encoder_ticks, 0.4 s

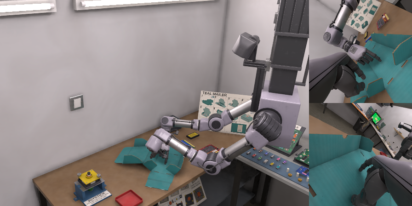R joints 48 -13 42 31 -90 -103, 600 -34 17, 13 7 -99, -34 94 2, 43, tips 13 10 124, 25 92 125, 5 43 74, -11 40 66, -27 38 59. L joints 34 -4 81 42 -92 -86, 625 102 112, 36 -16 -92, 5 99 -15, 0, tips 11 -35 123, 21 -54 127, 5 -43 74, -11 -40 66, -27 -38 59. Torso joints 539. Base. Camera 121 1523 1119, 30 -86 -40, -94 -34 2
2590,1905,2524,2397,1024,872,43,13,10,124,25,92,125,5,43,74,-11,40,66,-27,38,59,2440,2002,2967,2529,1004,1069,0,11,-35,123,21,-54,127,5,-43,74,-11,-40,66,-27,-38,59,539,0,0,2048

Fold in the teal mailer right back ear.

2571,1905,2576,2401,989,892,50,20,1,124,24,87,126,5,43,75,-11,40,66,-27,38,60,2449,2002,2980,2530,988,1083,17,14,-23,124,23,-71,127,5,-43,74,-12,-40,66,-27,-38,59,538,0,0,2048
